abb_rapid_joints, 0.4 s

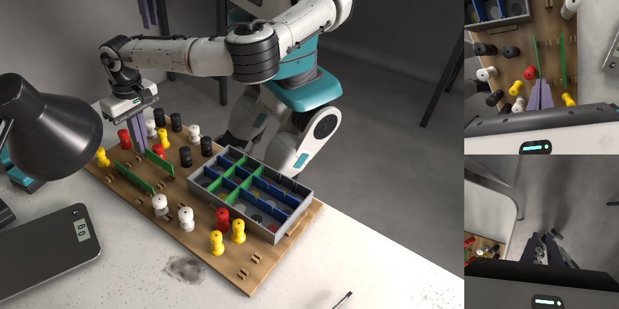R joints 91 69 -72 132 -77 103 -58, 319 -269 210, 0 0 -100, -84 -54 0, 24. L joints 90 27 -102 84 91 -79 -12, 510 126 68, 0 0 -100, 93 35 0, 2. Torso joints 303. Base. Camera 637 828 669, -36 -64 -68, -87 49 -1
T_ROB_R: MoveAbsJ [90.9,69.2,-72.4,132.4,-76.9,103.3,-57.9], vmax, fine, tool0;
T_ROB_R: g_MoveTo 23.6;
T_ROB_L: MoveAbsJ [90.4,26.6,-101.6,84.3,91.5,-78.9,-11.7], vmax, fine, tool0;
T_ROB_L: g_MoveTo 1.9;
Set_torso [302.8];
Set_base [0.0,0.0,0.0];

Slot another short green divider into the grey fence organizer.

T_ROB_R: MoveAbsJ [91.0,69.2,-72.3,132.4,-76.7,103.4,-57.8], vmax, fine, tool0;
T_ROB_L: MoveAbsJ [95.6,32.7,-100.5,91.2,94.4,-82.5,-3.3], vmax, fine, tool0;
T_ROB_L: g_MoveTo 0.0;
Set_torso [301.8];
Set_base [-0.1,0.0,0.0];
